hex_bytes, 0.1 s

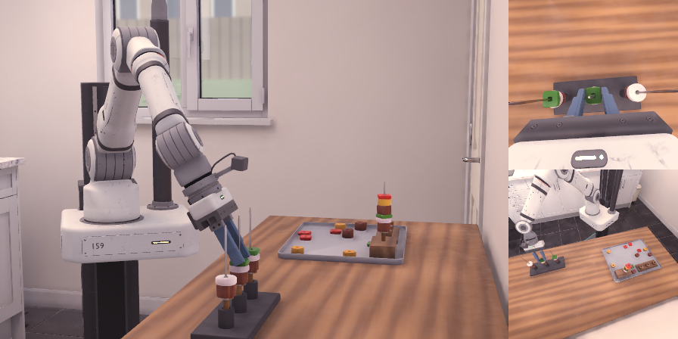R -27 313 1277, 48 87 -11, -24 1 -97, 31. Base. Camera 432, 0 12 99, 100 0 0

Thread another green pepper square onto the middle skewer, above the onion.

8038017FC8008008009A9800800800
